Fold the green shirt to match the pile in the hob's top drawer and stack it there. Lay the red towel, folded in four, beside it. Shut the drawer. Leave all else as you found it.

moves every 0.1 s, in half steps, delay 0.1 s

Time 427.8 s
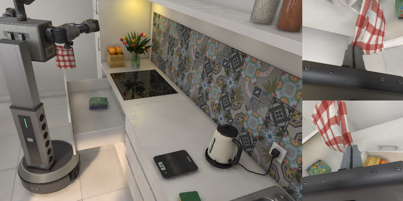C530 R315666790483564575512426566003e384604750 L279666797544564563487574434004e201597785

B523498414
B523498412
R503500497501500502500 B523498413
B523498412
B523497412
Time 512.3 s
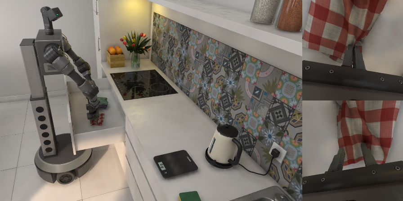C530 R378824701493597523593498536041e392709645 L370823729502600494406500465004e345711775

R498496501498502505500 L496482500
L497488499
R500500500501500502503
R500500500500500500503
R500500500500500500491
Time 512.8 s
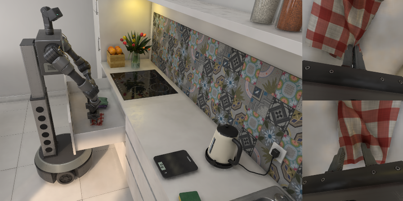C530 R377824701490597522594501535041e392708646 L369819728502600494406500465004e346711778

L500500500
hold
hold
R500500500500500500490
R500500500500500500490
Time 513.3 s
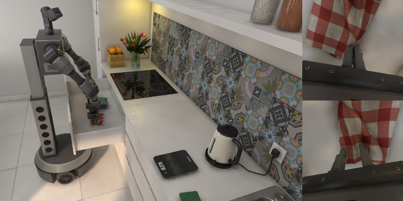C530 R377824701490597522594501535025e392708646 L369819728502600494406500465004e346711777

hold
hold
R497500499500500500492
hold
R499500498500500500494
R500500500
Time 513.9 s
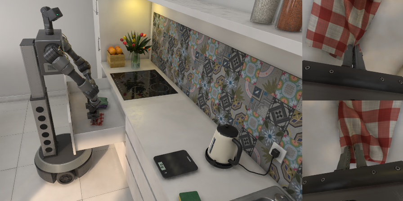C530 R377824701490597522594501535014e392708645 L369819728502600494406500465004e346711777

R500500500501500497495
hold
R497500499
hold
hold
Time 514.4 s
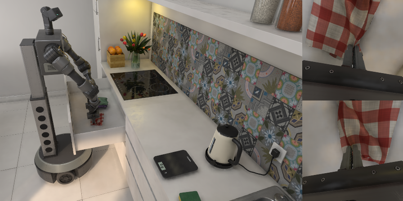C530 R377824701491597523594500535003e392708645 L369819728502600494406500465004e346711777

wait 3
R503488501 L502494499
R507474502 L504486500
R512458504500498500500 L508474504498498501500
R515448505 L510468505
R517444506500498500500 L514462508497498499500e514482527
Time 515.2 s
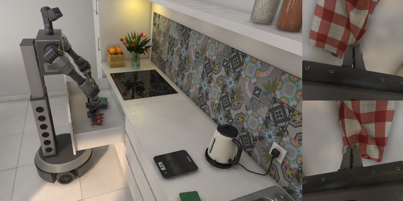C530 R378820701491597523594500535003e395706643 L369817729502600494407500464004e346710779

R519444506501498497500 L514460508499500496500
R522444507502498495500e534466489 L518456508500500494500
R524446506501498491500 L520454508501500491500
R527446509502500489500 L525450510502500489500
R527448509502500489500 L526450514502500489500
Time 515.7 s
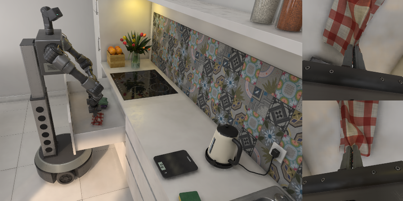C530 R383806703494597524593497537003e403698640 L373807730506600493407503464004e349705786

R529450509502500489500 L528450513502500489500
R529456509503500490500 L528452511502500489500
R522466507504500492500 L521462509501500491500
R515476505502500493500 L515472507
R507488502 L508484505501500497500
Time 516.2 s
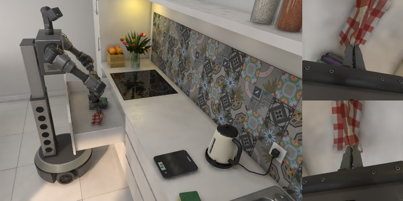C530 R389795705503597526592488536003e409693637 L380795733515599495408512464004e350701793

hold
R502500499
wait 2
L500500500
hold
R500498500 L500498500
R504486500502500495500 L505488502500500496500
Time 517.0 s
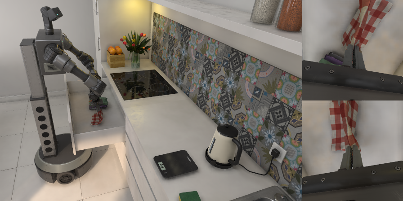C530 R390793705504597526592486536003e409692637 L381793734516599495408514464004e351700793

R510472503504500492500e513484495 L510474503503500490500
R517456505505500485500e518476491 L517458506505500485500
R522446509506500483500e520474491 L522446507508500482500
R525444510508500480500e517476487 L528442511508500480500e517478511
R531444510508500480500 L529444510509500479500
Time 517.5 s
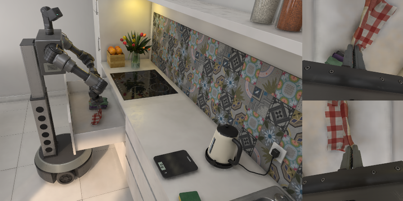C530 R394784707514595530590476536003e412688636 L384785735526596499410524465004e352698796

R532448512508500480500 L532448512509500479500
R536450512509500478500 L536450512508500480500
R536454512509500478500 L537454514508500480500
R539456513509500478500 L540456515509500478500
R544458516510500475500e514476497 L542458514510500475500
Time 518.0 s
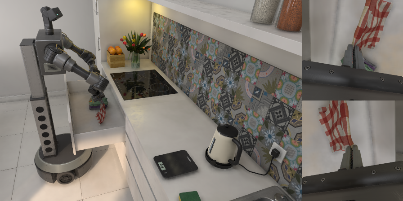C530 R402772709530589536585458533003e415683633 L392772738542591505415541467004e355694798

R546460515510500475500 L547460517511498472500
R546464515510500475500 L547464517512498474500
R544468516509500478500 L544470516511500477500
R536476512508500480500 L536476512508500480500
R527484509505500485500 L527484509505500485500
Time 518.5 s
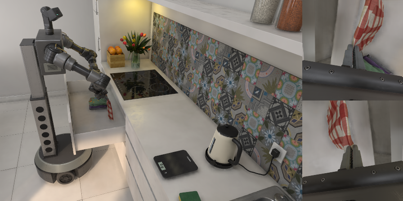C530 R413763713546578542575440529003e418678633 L403764742559579512426560471004e359689799

R515492505503500490500 L515492505
hold
hold
hold
hold
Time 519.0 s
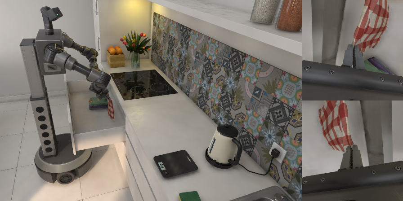C530 R416762714550575544571436528003e419676634 L406762742563576514429564472004e362685799

hold
hold
hold
hold
hold
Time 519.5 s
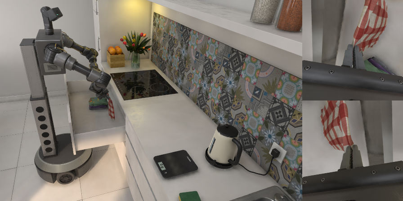C530 R416762714550575544571436528003e419676634 L406762742563576514429564472004e362685799

hold
hold
hold
hold
R495514498499500503500 L495514498499500503500
R488528496498500507500 L488528496496500508500
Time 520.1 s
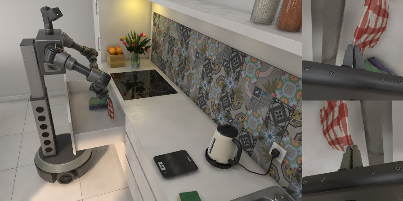C530 R416762714550575544571436528003e419676634 L406762742563576514429564472004e362685799

R473540491497500514500e489522498 L473540491494500513500e499508492
R461542487494500517500e488524496 L459542487494500517500
R446544481491500521500e485528493 L446544481492500520500
R441542479491500522500e482530492 L442540481491500522500
R441544479490500525500e483528494 L442544481491500522500
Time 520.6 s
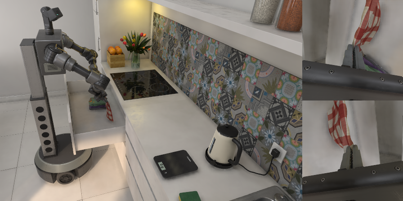C530 R409771712541582541578445531003e416681634 L399771740554583510422554469004e360689797

R446546481490500525500 L444546482491500522500
R449548483491500522500 L449548483491500522500
R449550483492500520500 L449550483491500522500
R451550482492500518500 L451550484492500520500
R451552482492500518500 L449552483494502517500
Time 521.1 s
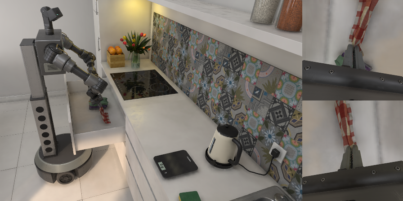C530 R396782707525591534587463534003e412688633 L386782735538593504414537465004e355695796

R451552484494500517500e482524509 L451550484494502517500e488518490
R451552484494500517500 L451552484492500518500e489518487
R453550483494500517500 L454550485492500518500
R453550483492500518500 L453552483492500518500
R453550483492500518500 L453550483494500517500
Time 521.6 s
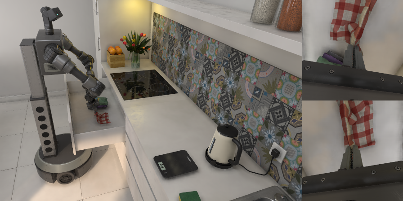C530 R384795703511595529591478535003e407695635 L374795731524597498409521464004e351700793

R454550485494500517500 L451550484494500517500
R453552483494500517500 L451550484494500517500
R453550483494500517500 L452552486492500518500
R453550483492500518500 L454550485492500518500
R451552484492500518500e472524521 L453552483492500518500
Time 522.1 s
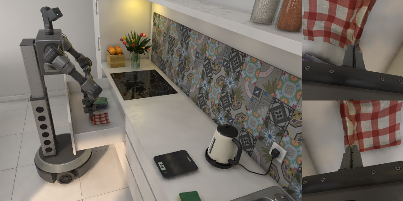C530 R372807699497597523593494536003e400702637 L363808727509599492407506463004e346706788

R456552484493500515500 L456550484495500515500
R457550486496498512500 L456550484496500512500
R460548485497500510500 L459548487497500510500
R464544488498500507500 L465544487496500508500e487516471
R472534489498500507500 L473534491498500505500
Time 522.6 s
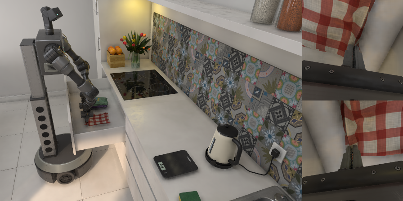C530 R362820695486597518593507537003e392709641 L352820724497599488407493463004e341712781

R481524494 L481524494
R488514496499500503500 L488514496499500503500
hold
hold
hold
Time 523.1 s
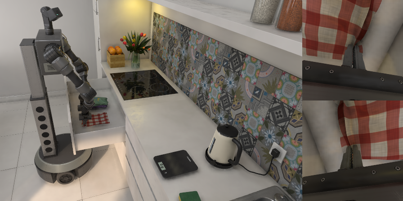C530 R357825694483597518593510537003e388712642 L348825722495599486407490463004e340714778

R500502500502502495514 L501504502502502495515
R500502500504502488509 L499506503505504490509
R500504500503502486500 L499506503506502487500
R501502502504502488511 L501506502504500488512
R503502501 L501502502504500492500
R503502501501500497514 L501504502500500496514
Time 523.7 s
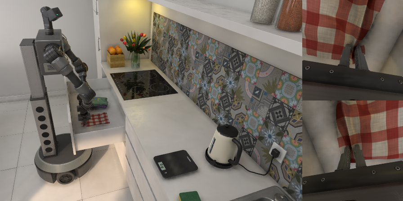C530 R357826694490597520593502535012e386713640 L348826722501599489407497465013e338715778

hold
R501502502502500499506 L503504501499500498520
hold
R500500500 L503502501502500499522
R503492501 L503494503
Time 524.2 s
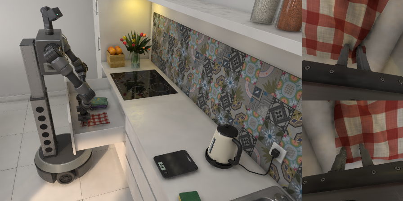C530 R358826694492597521594500535032e386713640 L348826722504599489406500465027e338715778

R504480500500500500504 L505482502500500500500
R505472502 L505474502
R507470502 L508472504500500500504
R517476506e521484505 L519478510
R532484512497500499505e522482513 L532482516501500502503
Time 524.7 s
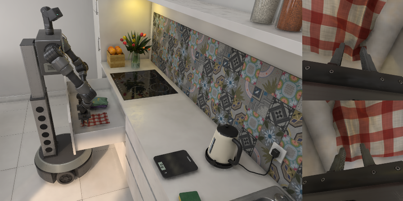C530 R358821694492597521594500535036e389711638 L349822723504599490406500465039e339714781

R543488518 L540486517
R542490516 L544488520
R545488518 L543488518502500499500
R542490514497500499500 L541490519
R537494514 L538496516503500501500
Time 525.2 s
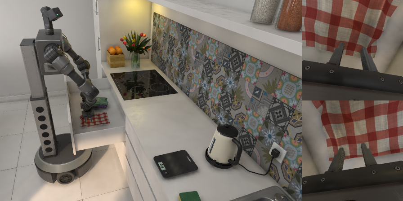C530 R368818698492598520594500535041e394708640 L358819727503600491406500465042e343710783

R535502513497500499506 L533504515503500501506
R531508510 L529508510e518492485
R528508511 L528508513502500499500
R528508511 L530508512503500501497
R527508509497500499497 L528508511
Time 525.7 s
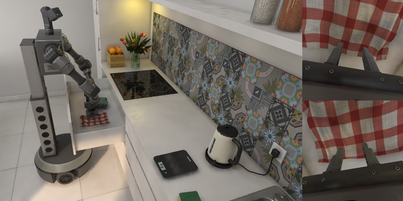C530 R376818701493598519594500535047e395706644 L366819731503600492406500465048e347708781

R519506506 L517506506
L506502504
R501500502500500500507
hold
hold
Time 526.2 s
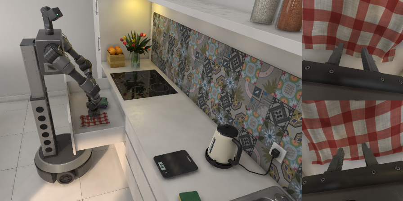C530 R380820702493598518594500535044e395706647 L369820732502600493406500465044e348708779

hold
hold
R500510500500502500500 L500510500500502500500
R499518498 L500518500500504500500
R499526498500504500500 L502526499
R501524497500504500500 L502524499500504500500
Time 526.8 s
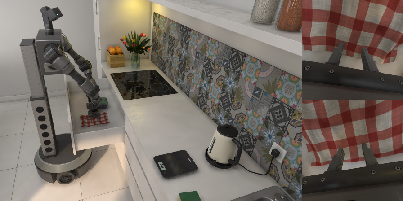C530 R380822702493598518594500534044e393707648 L370822732502600493406500466044e348708778

R500520500 L500518500
R500512500 L500512500
R498508501 L500508500
R500506500 L500508500
R500506500 L499506498
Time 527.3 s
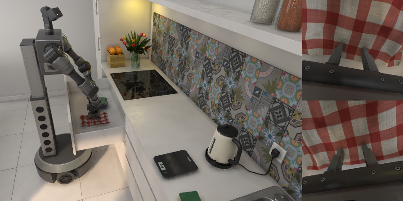C530 R380826702493598518594500533044e390709649 L370826732502600493405499468044e347710774

R502506499 L500506500
R500506500
hold
hold
hold
R502504499500500500490 L500506500500500500490
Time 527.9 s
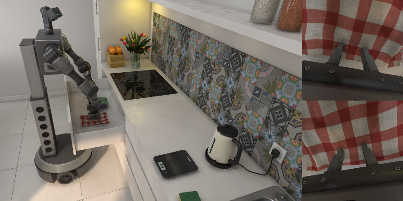C530 R380826702494598518594500533044e389709650 L370826732502600493405500468044e347710773

R502504499500500500490 L500506500500500500490
R500504500500500500490 L500506500500500500490
R499504498500500500503
R499504498500500500495 L498506501498500501495
hold
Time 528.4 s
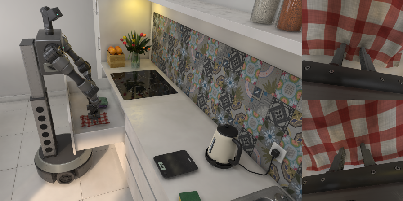C530 R380826702494598518594500533037e389709650 L370826732502600494405500468031e347710773

hold
hold
R502504499500502500493 L498506501500500500493
hold
hold
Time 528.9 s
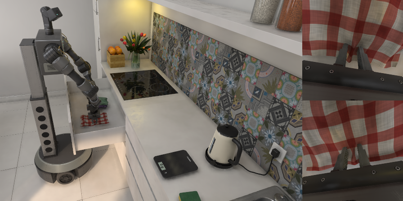C530 R380826702494598518595500532024e389709650 L370826732502600493405500468024e347710773

hold
R502504499500500500493 L498506501500500500493
hold
hold
hold
R501504497500500500493 L499506503500500500493
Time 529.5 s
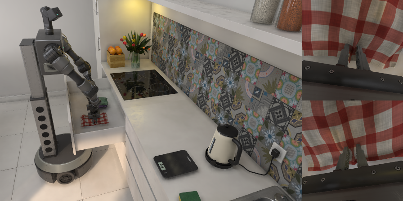C530 R380826702494598518595500532017e389709650 L370826732502600493405500468018e347710773

Re502498506
hold
hold
hold
R499504498500500500497 L499506503500500500496
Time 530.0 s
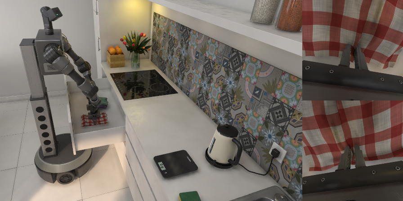C530 R380826702494598518595500532011e390709650 L370826732502600493405500468012e347710773

R499504498500500500504
R500504500500500500490 L499506503500500500495
hold
L499506503
hold
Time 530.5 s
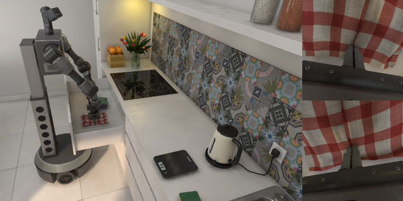C530 R380826702494598518595500532002e390709650 L370826732503600493405500468002e347710773

hold
R500500500 L500500500
hold
hold
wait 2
R500502500500500500514 L500502500500500500514
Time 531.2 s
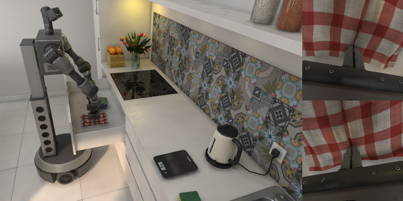C530 R380826702494598518595500532002e390709650 L370826732503600493405500468002e347710774

R500502500500500500508 L500502500500500500508
hold
hold
hold
hold
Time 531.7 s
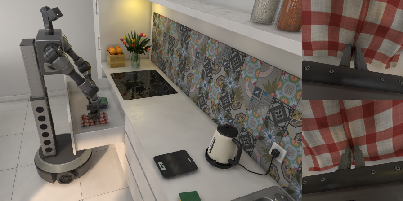C530 R380826702494598518595500532010e390709650 L370826732503600493405500468010e347710773

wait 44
R500500500500500500512 L501500502500500500512
hold
hold
L500502500
R500502500500500500512 L500502500500500500512
hold
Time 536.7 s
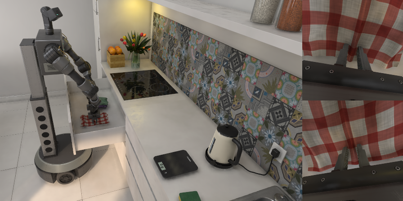C530 R380826702494598518595500532029e390709650 L370826732503600493405500468029e347710774

hold
hold
R500500500500500500510 L499500498500500500510
hold
hold
R499496498 L498494501498500501500
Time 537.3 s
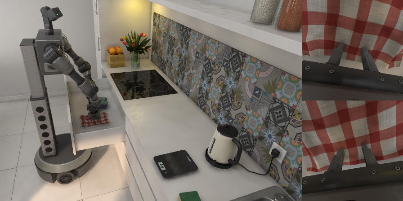C530 R380826702494598518595500532043e390709650 L370826732503600493405500468044e347710773

R501492497 L498484501
R501488497 L498478501
R501486497 L501474497497500499500
R501484497 L502474499
R503484497 L502472499497500499505
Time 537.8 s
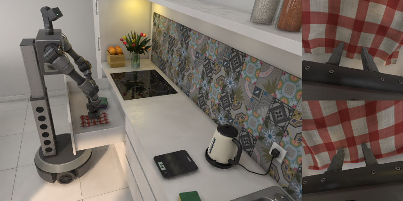C530 R380824702494598518595500532044e392708648 L370823732503600492405500468044e348709777

R503488490497500499500 L499472496
R505494483496500500500 L501470497496500500503
R506498481496500500500 L503470497496500500500
R508498480496500500500 L503470497495500498500
R505498479495500498500 L500470496495500498500
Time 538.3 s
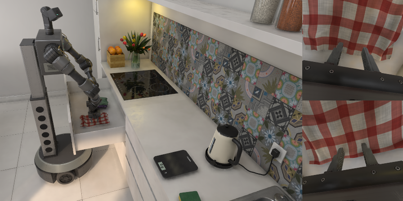C530 R381822699494599516595500532044e394707646 L370815731504599490405500468047e349706784

R506498481495500498500 L500472496
R504498488 L501482497496500500505
hold
hold
hold
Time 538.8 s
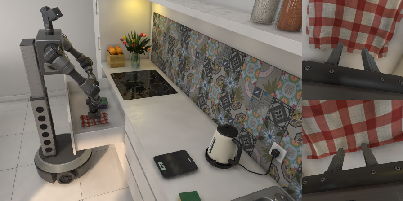C530 R382821695496599513595500532044e395706644 L370810731505599486405500468047e349704788

L499500498500500500497
hold
hold
hold
hold
R501506497497500499500
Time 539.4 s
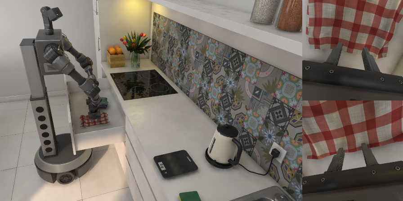C530 R382821696496599513595500532044e395706644 L370810730505599486405500468049e349704788

R500512496493500498500
R500518494493500498500
R500518496493500498500
R500514496
R502510499
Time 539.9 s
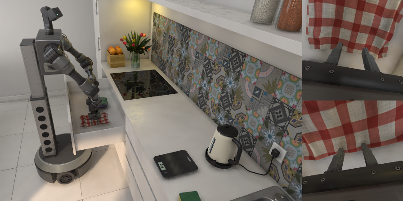C530 R382825695497600509595500532044e393707647 L370810730505599486405500468049e349705788

R501508497
R500508500
R500506500
R500506500
R500504500
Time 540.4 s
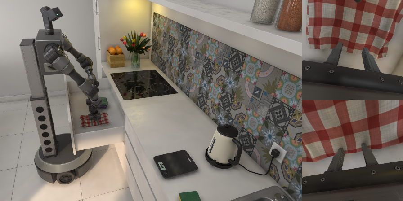C530 R382826694497600509595500532044e391708649 L370810730505599486405500468049e349705788

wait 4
R499504498
hold
hold
R500506500
hold
hold
R499506498500500500492
hold
hold
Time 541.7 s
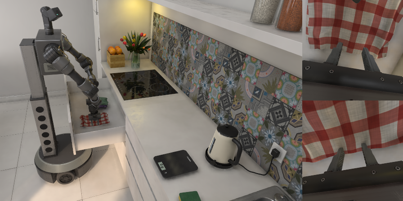C530 R382827694497600509595500532043e391709649 L370810730505599486405500468049e349705788

hold
R499506498500500500493
hold
R499506498500500500494
hold
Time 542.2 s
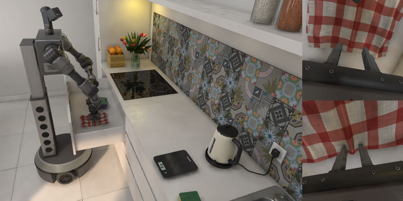C530 R382827694497600509595500532030e391709649 L370810730505599486405500468049e349705788

R499506498500500500492
hold
hold
hold
R499506498500500500494
hold
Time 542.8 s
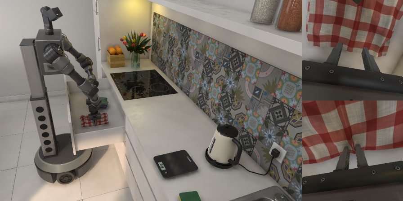C530 R382827695497600509595500532017e391709649 L370810730505599486405500468049e349705788

R499506498500500500495
hold
hold
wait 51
R499494498
R498482501501500502500
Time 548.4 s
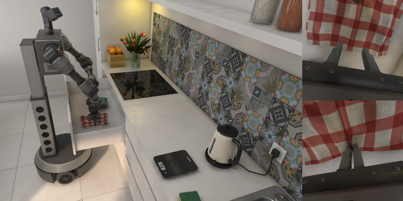C530 R382826695497600509595500532006e391709649 L370810730505599486405500468049e349705788

R501466502503500501495e528480483
R501456502505500502500e535474479
R501452502505500502500
R498450505505500502500
R496450508505500502500
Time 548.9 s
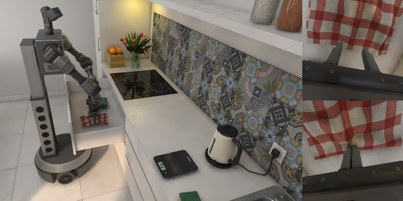C530 R382817695496599511595500532002e397704644 L370810730505599486405500468049e349704788

R496450508507500502500
R497450510508500504500
R497452510507500502500
R497456514505498502500
R494462513505500502500
